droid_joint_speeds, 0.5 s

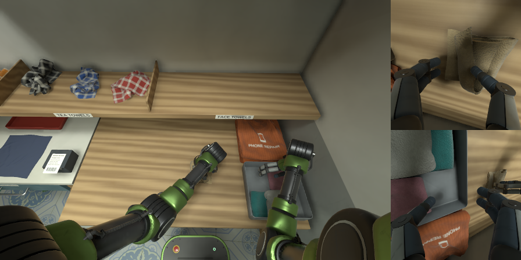R joints 25 0 104 -13 -98 -117, 427 -351 156, 1 44 -90, 1 90 44, 79, tips 0 -48 145, 12 47 146, -12 47 146. L joints -38 19 63 -26 -96 -50, 492 -61 57, 10 -19 -98, 2 98 -19, 56, tips 0 37 145, 12 -36 146, -12 -36 146. Torso joints 772. Base. Head 0 54. Camera 106 -2 968, 58 0 -81, 0 -100 0

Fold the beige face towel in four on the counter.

[0.00, 0.00, 0.00, 0.00, 0.00, 0.00, 0.37, 0.000, 0.000, 0.000, 0.000, 0.000, 0.000, 0.000, 0.000, 0.000, 0.06, -0.07, 0.17, 0.01, -0.04, -0.10, 0.56, 0.000, 0.000, 0.000, 0.000, 0.000, 0.000, 0.000, 0.000, 0.000, 0.000, 0.000, 0.000, 0.000, 0.00, 0.00]
